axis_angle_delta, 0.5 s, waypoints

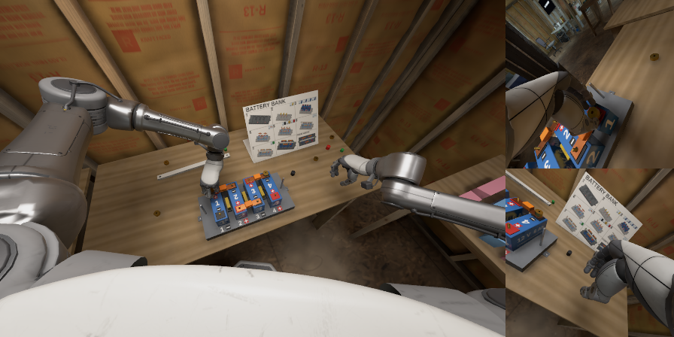R 504 -300 193, 0 0 -100, 90 44 0, 28, tips 15 29 134, 26 73 135, 7 73 135, -11 43 71. L 444 205 133, 0 0 -100, 99 -13 0, 26, tips 15 -29 133, 25 -72 135, 6 -71 134, -11 -45 63. Base. Head 5 55. Camera 128 5 761, 57 5 -82, 9 -100 0

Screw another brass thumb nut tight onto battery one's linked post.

right position: 0.0 0.0 0.0; rotation: -0.96 -0.27 -0.04 0.1; gripper: 2.9; thumb: -0.1 0.0 0.0; index: 0.0 0.0 0.0; ring: 0.0 0.0 0.0
left position: 0.0 -0.1 0.8; rotation: 0.00 0.00 1.00 52.9; gripper: 2.7; thumb: 0.0 0.0 0.0; index: 0.0 -0.1 0.0; middle: 0.1 -0.1 0.1; ring: 0.0 0.2 0.7
base: 0.0 0.0 0.0
head: 0.1 0.0
